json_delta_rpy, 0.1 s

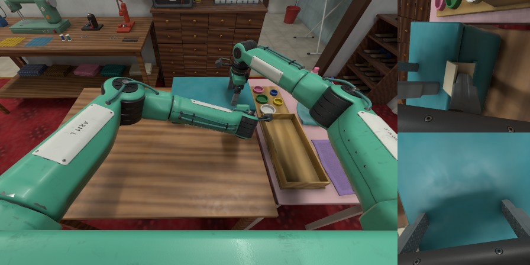R 768 -155 113, 0 10 -99, 100 2 0, 107. L 661 -182 90, 81 -14 -57, -58 0 -81, 0. Base. Head 0 52. Camera 125 0 635, 62 0 -78, 0 -100 0

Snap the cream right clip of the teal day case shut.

{"right": {"position": {"x": 0.4, "y": -0.4, "z": 0.2}, "grip": 1.00}, "left": {"position": {"x": -4.4, "y": 0.0, "z": 0.0}}}
